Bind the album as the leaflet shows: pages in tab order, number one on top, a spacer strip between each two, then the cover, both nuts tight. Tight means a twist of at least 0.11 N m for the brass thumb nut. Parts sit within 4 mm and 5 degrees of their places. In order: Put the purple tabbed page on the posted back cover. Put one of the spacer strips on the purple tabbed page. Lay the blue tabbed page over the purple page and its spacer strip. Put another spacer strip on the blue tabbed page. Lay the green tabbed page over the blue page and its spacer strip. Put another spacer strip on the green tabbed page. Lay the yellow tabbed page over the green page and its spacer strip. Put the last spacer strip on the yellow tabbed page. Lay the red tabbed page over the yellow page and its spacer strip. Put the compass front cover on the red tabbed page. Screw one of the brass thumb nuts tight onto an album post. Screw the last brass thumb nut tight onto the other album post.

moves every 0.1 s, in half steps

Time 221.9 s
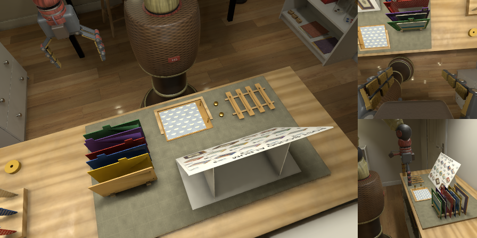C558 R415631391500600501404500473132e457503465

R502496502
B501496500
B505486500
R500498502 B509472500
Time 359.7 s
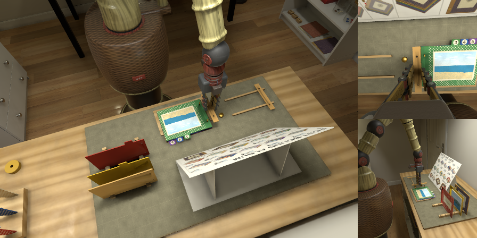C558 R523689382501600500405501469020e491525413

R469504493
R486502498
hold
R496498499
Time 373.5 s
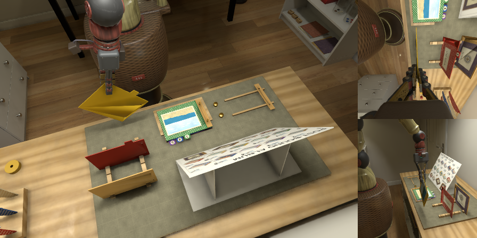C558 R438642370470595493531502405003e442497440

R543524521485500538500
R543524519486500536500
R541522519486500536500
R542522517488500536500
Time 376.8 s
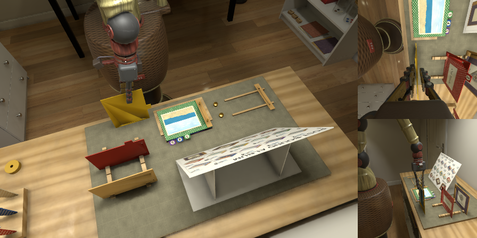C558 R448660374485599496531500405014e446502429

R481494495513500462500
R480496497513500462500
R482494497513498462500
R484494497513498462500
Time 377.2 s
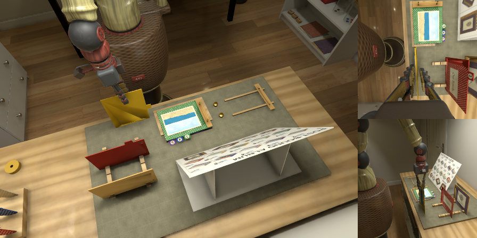C558 R445659373512599505531500405014e437502426

R484494497513500462500
R486494498510500463500
R486496498510500465500
R492496501508498475500
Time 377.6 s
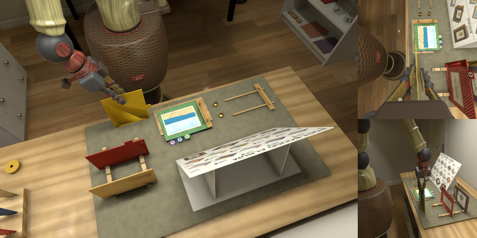C558 R443659372537592512531500405014e427506419

R494496499504500487500
R500496502501500494500
hold
hold
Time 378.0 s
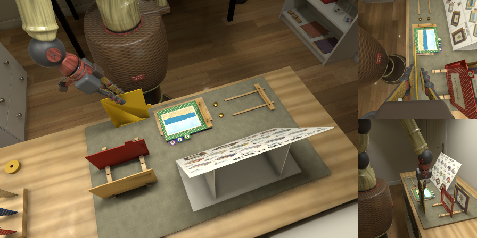C558 R442658372541590513531500405014e424507417

R502498502500500502486
hold
hold
hold
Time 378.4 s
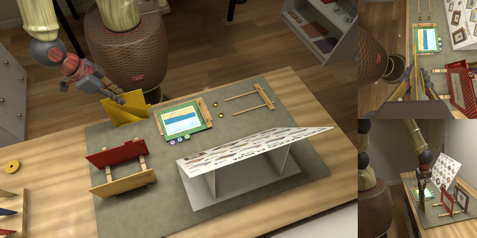C558 R442659372540591513531500405012e425507417

hold
hold
hold
hold
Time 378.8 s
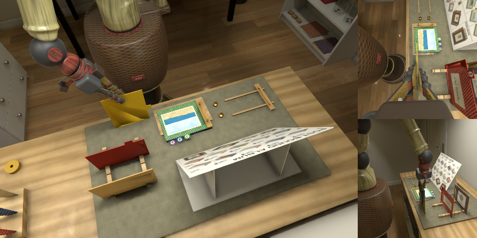C558 R442659372540591513531500405004e425507417

hold
hold
hold
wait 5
R499490504
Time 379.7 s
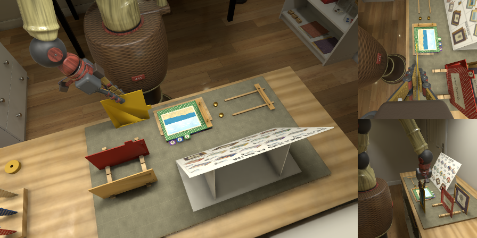C558 R442659372540591513531500405003e425507417

R500484502
R504472501502506498500
R508464499506514499500
R515466496510524500500
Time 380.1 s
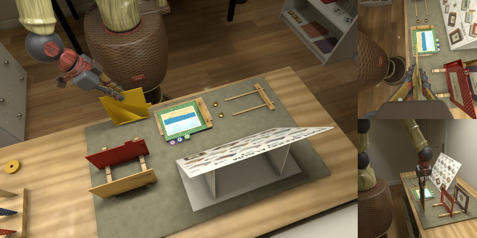C558 R443653372541590513525503403003e425505420

R519474497514532500500
R523482496516536499500
R523482494516538499500
R523482494514538498500
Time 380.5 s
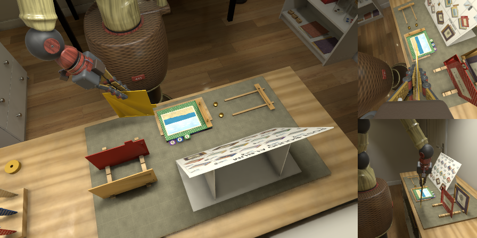C558 R448650370544589513501514401003e427504422

R521482495514538500500
R521482497514536500500
R523484498516536499500
R523490496517536495500
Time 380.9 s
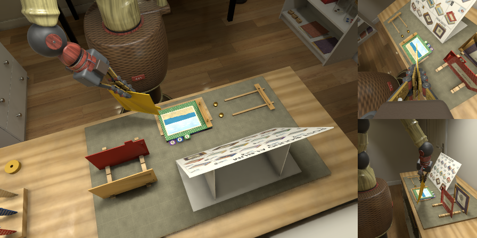C558 R452647369547588510476524406003e428503424

R523500498520534491500
R520508499520532487500
R520512501519532485500
R520514501519532485500
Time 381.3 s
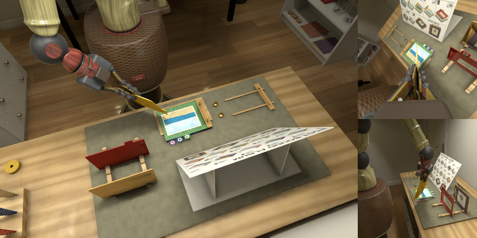C558 R457649368556582510458539418003e427505419

R522512504519532485500
R524512504521530485500
R522514502521532485500
R522514502521532485500
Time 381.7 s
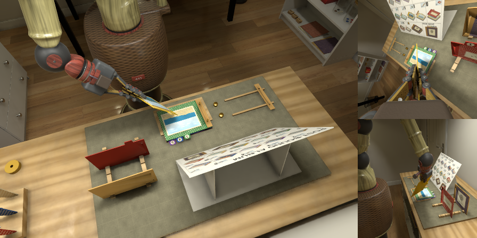C558 R461652368566575508447555436003e425509413

R522514502519532483500
R522514502519530483500
R522518504519530483500
R523524506517528481500
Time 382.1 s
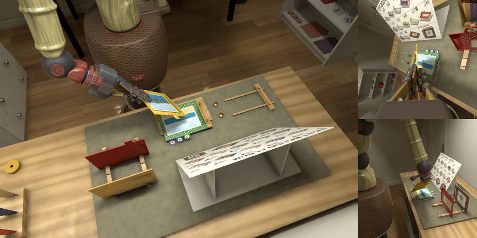C558 R466656368576565503442569456003e422514407

R525530508518526477500
R527538511517522472500
R529540511515520468500
R528542513515520468500
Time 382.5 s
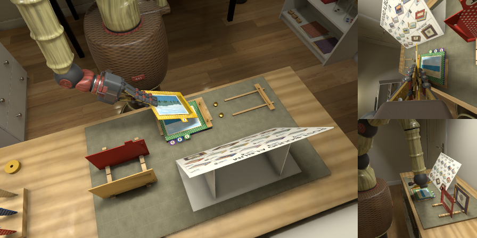C558 R471664370587549498452583473003e417526396

R528542513515520468500
R527546511515520468500
R525550508515518468500
R522556502514514468500e478628427
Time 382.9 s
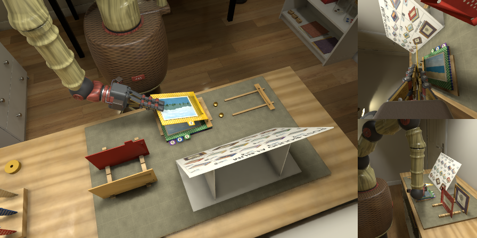C558 R476674371595530491469594489003e412546382

R519556497511510469500e481630434
R513546494508506475500
R507532497505504483500
R504514501502502490500
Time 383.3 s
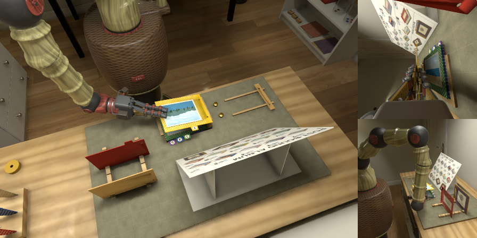C558 R478683369598515488484599495003e409567372

R504506503
hold
R502498502
hold
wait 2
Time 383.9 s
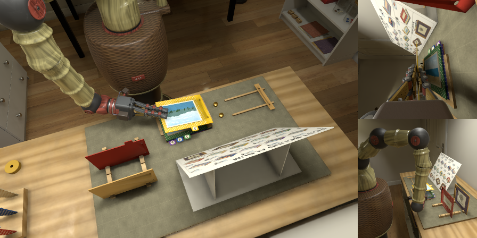C558 R478683369598514488485599495003e409570372

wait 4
R502500502500500498500
R502504502
R502508502
R502510502
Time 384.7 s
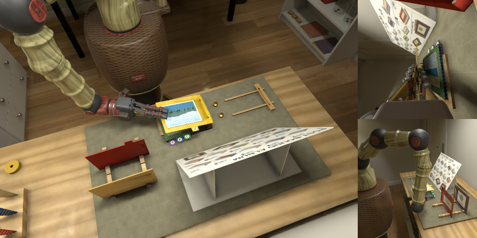C558 R478684369598514488486599495003e409572371

R502508502
R502506502
hold
hold
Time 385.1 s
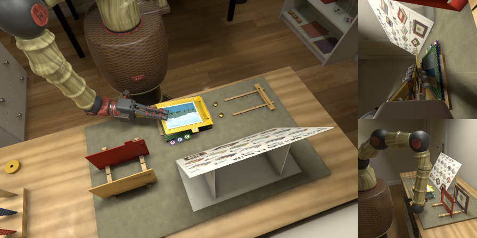C558 R478686369598514488486599495003e408573371

hold
hold
R502502502
R502506502
R502510502
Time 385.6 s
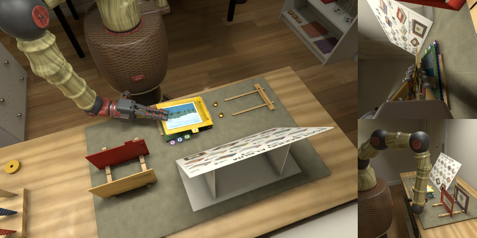C558 R478687369598514488486599495003e408574370

R502510502
R502508502
R501508504
R501508504
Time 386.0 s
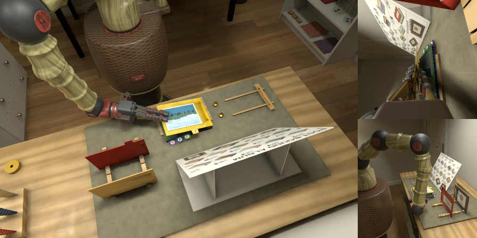C558 R478690369598514488486599495003e408577370

R501508504
R502504502
hold
R502498502
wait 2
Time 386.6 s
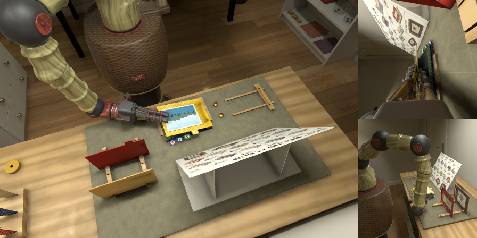C558 R478691369598514488486599495003e408578369

R502498502500498500516
hold
hold
R502496502
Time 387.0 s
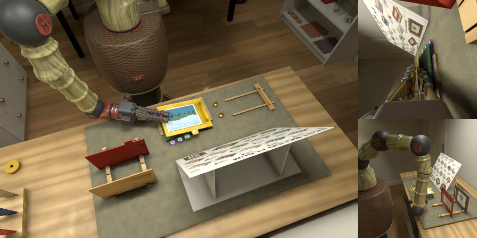C558 R479691369598514489486599495013e408578369

hold
hold
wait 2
R496498501
R490498498
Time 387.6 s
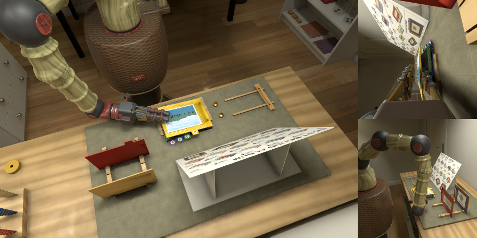C558 R478691369598514489486599495022e408578369

R477498492
R465496488
R458494487500500502500
R462492487499500506500
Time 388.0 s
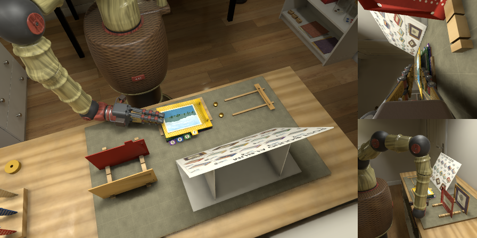C558 R472691367598514489486599495022e403578371

R478488496499498516500
R499482506498494526500
R516476515498492534500
R522472516497490540500
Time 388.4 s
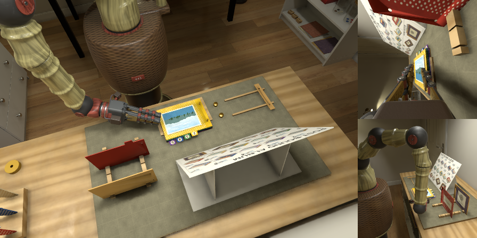C558 R470688367595529492471595493022e405565374

R524472516497492542500
R528474517497490540512
R535482518497490540500
R546490516497490540500
